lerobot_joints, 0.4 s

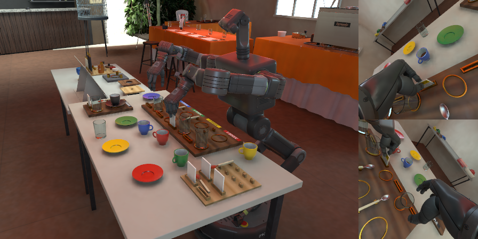R joints 99 89 -69 132 -85 69 -166, 382 -298 153, 0 0 -100, 86 51 0, 72, tips 15 3 124, 24 90 125, 6 90 125, -10 40 66, -21 39 59. L joints 111 8 -96 116 65 -96 113, 416 -46 86, 0 1 -100, -99 -11 0, 0, tips 15 -36 125, 17 -51 125, 6 -44 66, -10 -41 60, -21 -40 54. Torso joints 187. Base. Camera 965 1096 622, -42 -81 -40, -89 45 1
{"right_j1.pos": 98.5, "right_j2.pos": 89.4, "right_j3.pos": -69.2, "right_j4.pos": 131.8, "right_j5.pos": -85.0, "right_j6.pos": 69.1, "right_j7.pos": -165.9, "right_grip.pos": 75, "right_thumb_x.pos": 15.3, "right_thumb_y.pos": 3.0, "right_thumb_z.pos": 124.5, "right_index_x.pos": 23.7, "right_index_y.pos": 90.2, "right_index_z.pos": 125.4, "right_middle_x.pos": 5.9, "right_middle_y.pos": 90.3, "right_middle_z.pos": 125.3, "right_ring_x.pos": -10.1, "right_ring_y.pos": 40.2, "right_ring_z.pos": 65.9, "right_little_x.pos": -21.4, "right_little_y.pos": 38.7, "right_little_z.pos": 59.4, "left_j1.pos": 111.3, "left_j2.pos": 8.3, "left_j3.pos": -96.2, "left_j4.pos": 115.8, "left_j5.pos": 65.5, "left_j6.pos": -96.0, "left_j7.pos": 113.5, "left_grip.pos": 0, "left_thumb_x.pos": 14.9, "left_thumb_y.pos": -36.1, "left_thumb_z.pos": 124.8, "left_index_x.pos": 16.7, "left_index_y.pos": -50.6, "left_index_z.pos": 125.3, "left_middle_x.pos": 6.4, "left_middle_y.pos": -43.9, "left_middle_z.pos": 66.2, "left_ring_x.pos": -9.7, "left_ring_y.pos": -41.0, "left_ring_z.pos": 59.6, "left_little_x.pos": -21.3, "left_little_y.pos": -40.4, "left_little_z.pos": 54.0, "t1.pos": 187.4, "forward.pos": 0.0, "left.pos": 0.0, "turn_left.pos": 0.0}

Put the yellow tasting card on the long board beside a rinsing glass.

{"right_j1.pos": 98.5, "right_j2.pos": 89.4, "right_j3.pos": -69.2, "right_j4.pos": 131.8, "right_j5.pos": -84.9, "right_j6.pos": 69.1, "right_j7.pos": -165.9, "right_grip.pos": 75, "right_thumb_x.pos": 15.3, "right_thumb_y.pos": 3.1, "right_thumb_z.pos": 124.5, "right_index_x.pos": 23.6, "right_index_y.pos": 90.4, "right_index_z.pos": 125.4, "right_middle_x.pos": 5.8, "right_middle_y.pos": 89.8, "right_middle_z.pos": 125.3, "right_ring_x.pos": -10.1, "right_ring_y.pos": 40.9, "right_ring_z.pos": 66.0, "right_little_x.pos": -20.5, "right_little_y.pos": 38.4, "right_little_z.pos": 59.0, "left_j1.pos": 111.6, "left_j2.pos": 8.3, "left_j3.pos": -95.9, "left_j4.pos": 115.8, "left_j5.pos": 65.9, "left_j6.pos": -96.2, "left_j7.pos": 113.3, "left_grip.pos": 0, "left_thumb_x.pos": 14.8, "left_thumb_y.pos": -33.3, "left_thumb_z.pos": 125.1, "left_index_x.pos": 16.2, "left_index_y.pos": -53.1, "left_index_z.pos": 126.0, "left_middle_x.pos": 6.4, "left_middle_y.pos": -43.9, "left_middle_z.pos": 66.1, "left_ring_x.pos": -9.8, "left_ring_y.pos": -41.1, "left_ring_z.pos": 59.4, "left_little_x.pos": -21.0, "left_little_y.pos": -40.4, "left_little_z.pos": 53.8, "t1.pos": 187.4, "forward.pos": 0.0, "left.pos": 0.0, "turn_left.pos": 0.0}
